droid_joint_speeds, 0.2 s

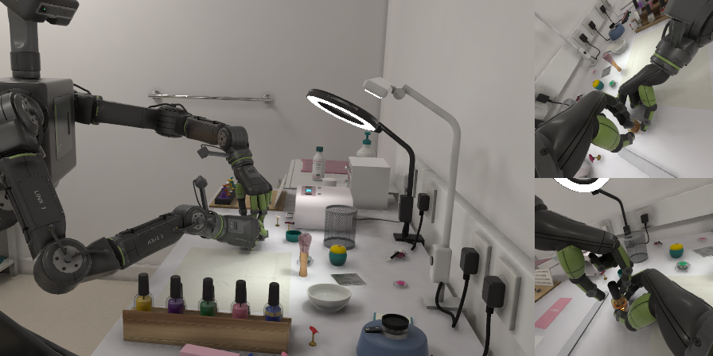R joints 23 28 -37 100 27 -34 70, 555 -48 19, 25 78 -58, 97 -21 14, 24, tips 15 28 124, 23 68 126, 6 66 125, -10 43 56, -22 42 51. L joints 80 18 -87 76 82 -51 -4, 556 -37 59, 1 1 -100, -49 87 0, 26, tips 15 -26 125, 23 -67 125, 6 -66 125, -10 -40 66, -22 -39 59. Torso joints 314. Base. Camera 419 -1368 455, 13 97 -21, 99 -13 3

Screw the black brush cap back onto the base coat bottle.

[0.00, 0.00, 0.00, -0.01, 0.00, 0.01, 0.00, 0.91, 0.000, 0.000, 0.000, 0.000, 0.000, 0.000, 0.000, 0.000, 0.000, 0.000, 0.000, 0.000, 0.000, 0.000, 0.000, -0.16, -0.01, 0.15, 0.53, -1.57, -0.47, 2.36, 0.73, 0.000, 0.000, 0.000, 0.000, 0.000, 0.000, 0.001, -0.006, 0.004, 0.000, 0.000, 0.000, 0.000, 0.000, 0.000, 0.003, 0.000, 0.000, 0.00]
